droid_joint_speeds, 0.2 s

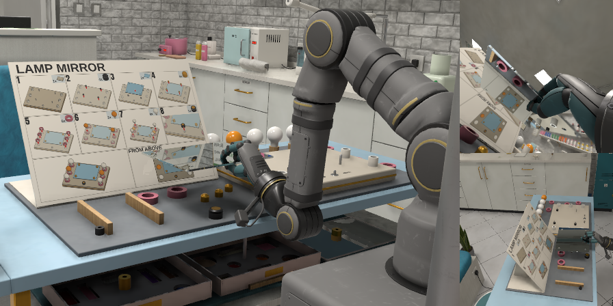R joints -2 51 1 126 0 -112 -1, 541 34 953, 98 3 -21, 21 1 98, 0, tips 13 32 104, 14 42 104, 5 39 55. Torso joints 537. Base. Camera -365 647 1234, 80 -55 -24, -56 -83 4

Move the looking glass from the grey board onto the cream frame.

[0.35, 0.05, -0.42, -0.12, -0.44, 0.02, 0.40, 1.00, 0.000, 0.000, 0.000, 0.000, 0.000, 0.000, 0.000, 0.000, 0.000, 0.000, 0.000, 0.000, 0.00]
